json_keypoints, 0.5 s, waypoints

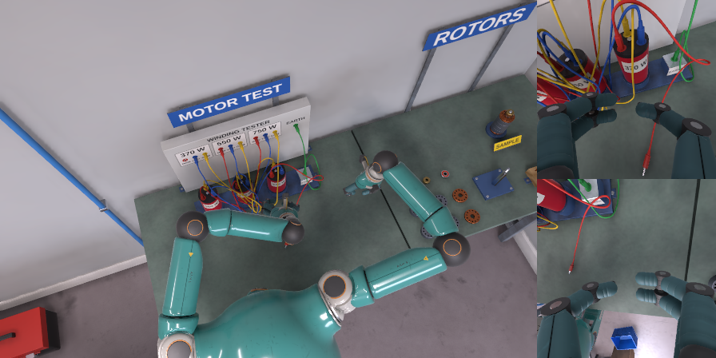R 393 -439 192, 9 20 -98, 0 -98 -20, 22, tips 0 -20 130, 12 19 131, -12 19 130. L 458 -173 156, 72 -2 -69, -24 -94 -23, 22, tips 0 20 129, 12 -19 130, -12 -19 130. Base. Camera -91 -37 1548, 42 -9 -90, -31 -95 -5
{"right": {"points": [382.4, -463.3, 308.9, 393.0, -418.5, 196.1, 393.1, -459.6, 187.6], "thumb": [0.0, -20.1, 129.5], "index": [11.5, 19.0, 130.7], "middle": [-11.5, 19.1, 130.2]}, "left": {"points": [372.0, -171.2, 239.4, 453.4, -193.3, 151.5, 463.6, -153.4, 161.1], "thumb": [0.0, 20.1, 129.4], "index": [11.5, -19.2, 130.4], "middle": [-11.5, -19.4, 130.3]}, "base": [0.0, 0.0, 0.000]}

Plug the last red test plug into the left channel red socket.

{"right": {"points": [382.4, -463.3, 308.8, 393.0, -418.3, 196.1, 393.1, -459.8, 187.5], "thumb": [0.0, -20.6, 129.4], "index": [11.5, 19.7, 130.4], "middle": [-11.5, 19.2, 130.1]}, "left": {"points": [372.8, -184.6, 205.6, 369.9, -184.8, 83.8, 391.1, -148.6, 90.6], "thumb": [0.0, 20.0, 129.4], "index": [11.5, -19.1, 130.1], "middle": [-11.5, -19.2, 130.3]}, "base": [0.0, 0.1, 0.000]}
